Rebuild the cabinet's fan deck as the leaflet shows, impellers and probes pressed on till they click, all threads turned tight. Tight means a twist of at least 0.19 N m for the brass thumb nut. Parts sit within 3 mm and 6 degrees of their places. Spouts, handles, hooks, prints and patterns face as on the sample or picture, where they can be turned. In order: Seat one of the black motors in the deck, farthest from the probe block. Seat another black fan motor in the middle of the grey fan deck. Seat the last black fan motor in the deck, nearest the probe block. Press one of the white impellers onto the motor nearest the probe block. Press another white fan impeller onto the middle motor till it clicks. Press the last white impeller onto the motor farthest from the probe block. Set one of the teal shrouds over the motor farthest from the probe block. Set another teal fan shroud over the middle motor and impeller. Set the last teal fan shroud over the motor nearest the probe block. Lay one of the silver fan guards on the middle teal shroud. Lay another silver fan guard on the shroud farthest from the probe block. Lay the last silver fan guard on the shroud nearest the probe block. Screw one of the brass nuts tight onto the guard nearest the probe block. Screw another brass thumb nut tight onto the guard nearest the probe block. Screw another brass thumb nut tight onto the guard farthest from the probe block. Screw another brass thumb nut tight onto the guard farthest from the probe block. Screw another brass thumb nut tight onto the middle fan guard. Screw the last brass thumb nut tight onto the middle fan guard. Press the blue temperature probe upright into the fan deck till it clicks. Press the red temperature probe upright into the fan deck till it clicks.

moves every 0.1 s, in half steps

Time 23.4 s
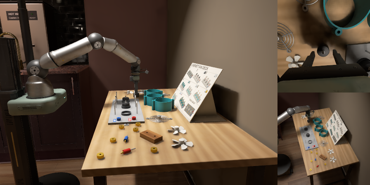C513 R493584615500600500507500400061e433488558

R501540503502500501500
R502524501
R500512500500500500500
R500502500
hold
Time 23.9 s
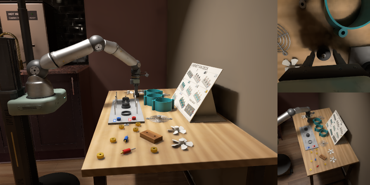C513 R493589616500600500507500400061e435491559

R500500500500500500460
R500500500500500500460
R500500500500500500460
R500500500500500500490
R500500500500500500490
R500500500500500500490
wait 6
R500474500
R500444500
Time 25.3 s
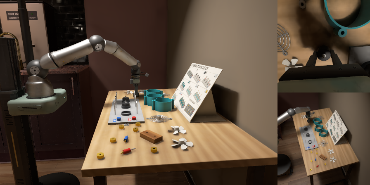C513 R493587615499600500507500400045e434490559

R499414497
R499400490e481452481
R496406462500502500500e478446460
R491428428500504500500e477442443
R489458405500504500500
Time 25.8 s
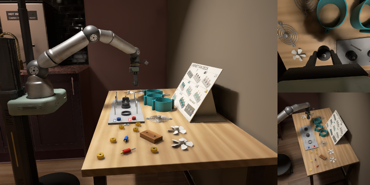C513 R492564607500600500505500400045e428476550

R486482394500506500500
R487494390499506502500
R487496390499506502500
R487496390500506500500
R485494389500506500500e469472436
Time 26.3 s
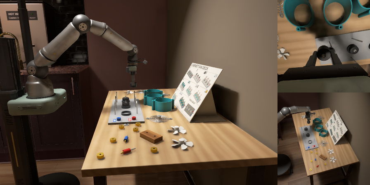C513 R489561577500600500500500400045e420464532

R485494389500506500500e471478437
R487496390499506502500
R487496390499506502500
R487494390500506500500
R487494390500506500500
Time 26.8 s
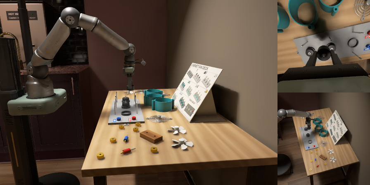C513 R485560546500600500494500400045e411458517

R487496390500506500500
R485498389500506500500e473494450
R487498390500506500500e474498451
R488516395e484508454
R489540408499504502500e495518459
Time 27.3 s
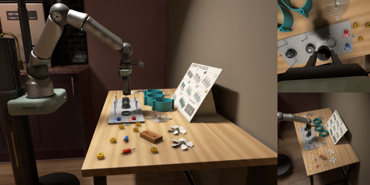C513 R481561516500600501489501401045e404457504

R492570441e516530467
R497590475
R499580494
R498554499
R500526500
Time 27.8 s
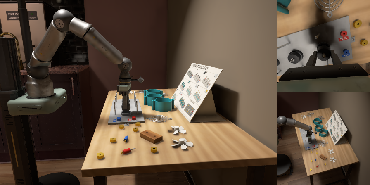C513 R480580508499600500488500401045e410466498

R502510501
hold
hold
hold
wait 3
R498502499499500497500
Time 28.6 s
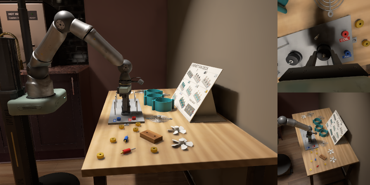C513 R480582508500600500488500401045e411466498

R498504499
R500506500
R500510500
R500512500
R500510500
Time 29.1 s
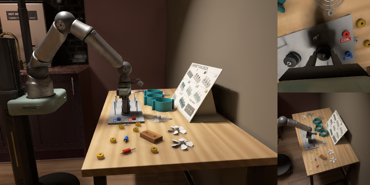C513 R480584508500600500488500401045e412467498

R500510500
R500508500
hold
hold
R500500500500500500514
hold
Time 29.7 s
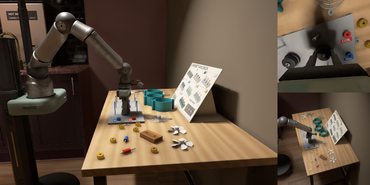C513 R480586508500600500488500401045e412468498

hold
hold
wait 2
R500476500
R502452497
R513436480498504496500
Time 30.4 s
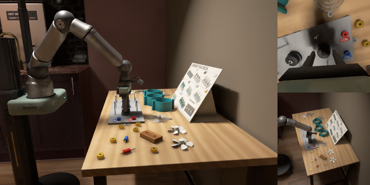C513 R480582507501600500488500401059e410465499

R528434459496506491500
R545452436492508486500e484494488
R557478420490512482500
R563498412491512480500
R563502412489510479475
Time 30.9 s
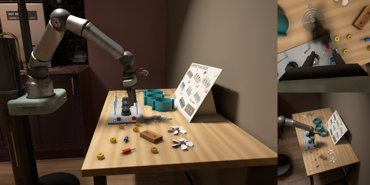C513 R491570492512599494480496402059e408465496

R562506409489512479500
R563506412492512479500
R563504412492510479500
R563504412491510478500
R561504413491512478500e518544476
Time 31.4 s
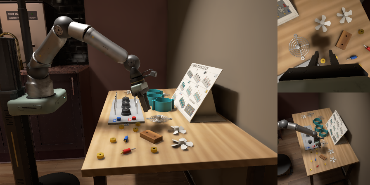C513 R510571465532593482467493406034e413475491

R563504412493512477500
R563504412493510477500
R561504413493510477500
R563502412493510477500
R564504410493510477500
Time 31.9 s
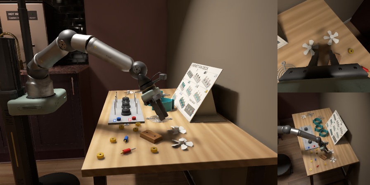C513 R527572441548584473456496410034e419491484

R562506416494508475500
R558508423493508477500
R542512441496506483500
R527516465497504489500
R512512484
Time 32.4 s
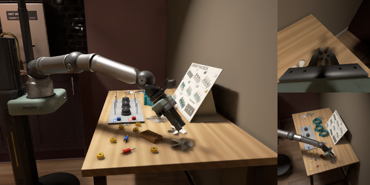C513 R540575423559574467450500413034e426516482

R505508496
hold
hold
hold
hold
hold
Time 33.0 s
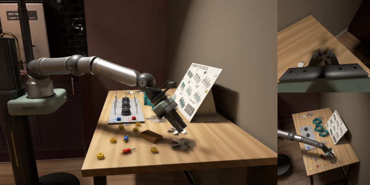C513 R541576422559573466450500413034e426518483

R501524503
R501548503
R501556503
R502544501
R502528501
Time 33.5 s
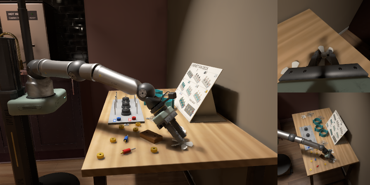C513 R541587423559573466450500413034e427524483

R502512501
hold
hold
R500500500500500500466
hold
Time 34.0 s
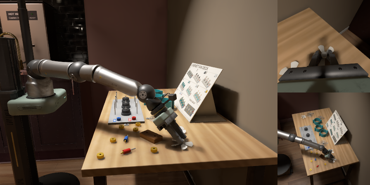C513 R541588423559573466450500413020e428526484

hold
hold
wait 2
R496480507499498502500
R488460516501494503500
R472456537501484506500
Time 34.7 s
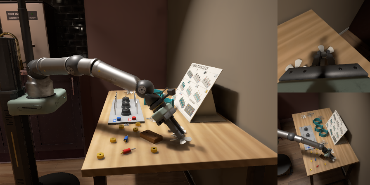C513 R539582425560574468453500412019e426518482

R457466561502476508500
R447470577503470511500e444394472
R443476587503466511500e437412472
R442480589504466509500
R440478592505464508500
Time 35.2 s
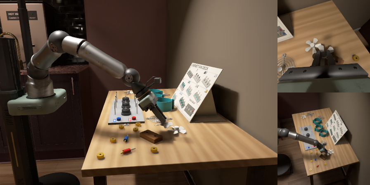C513 R524575447560579487481498402019e411491475

R440478592503462507500
R439480589504464505500
R441478590505464503500
R441478590503462502500
R441478590503462499500
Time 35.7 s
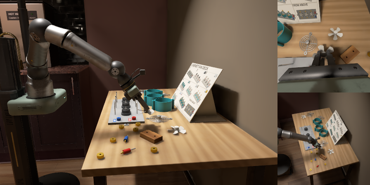C513 R507569472558581509515500401019e395478470

R441478590504464498500
R440476588505464496500
R442476589506464494500e440506464
R440476588505464492500e442514464
R440480588505464489500
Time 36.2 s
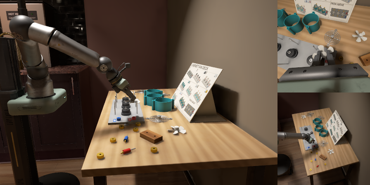C513 R490563496556577531547501412019e379476463

R446502582504468490500
R456532569504472490500
R471548546504482493500
R487544518
R498530503
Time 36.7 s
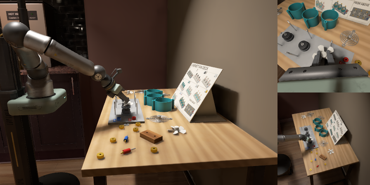C513 R481571509554573542561500421019e375483457

R502514501
R501504498
hold
hold
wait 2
R500502500
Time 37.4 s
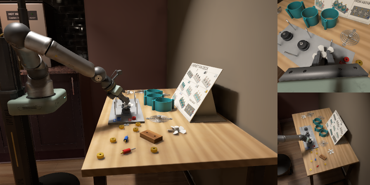C513 R481572509554573542561500421019e376484457

R500504500
R500506500501498503500
R500508500
R500510500500500500500
R500510500
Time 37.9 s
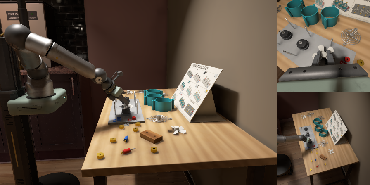C513 R481575509553573542561501421019e377485457

R500510500
R500512500
hold
R498504499
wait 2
R500510500
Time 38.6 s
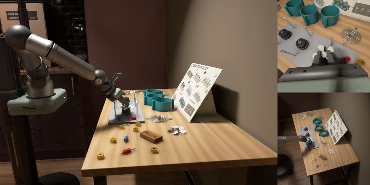C513 R481576509554573542561501421019e378486456

R500516500
R500522500
R500528500
hold
hold
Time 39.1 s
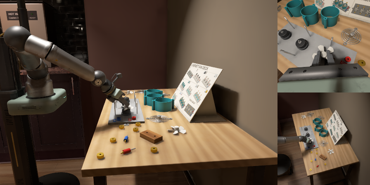C513 R481576509555572543561500421019e377487456

R500514500
R500504500
R500502500
R500500500499500502512
hold
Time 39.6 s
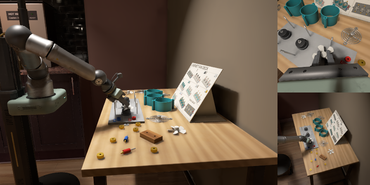C513 R482576509554573542561500421019e378486456

hold
hold
hold
hold
R502480497
R510460492501504503500
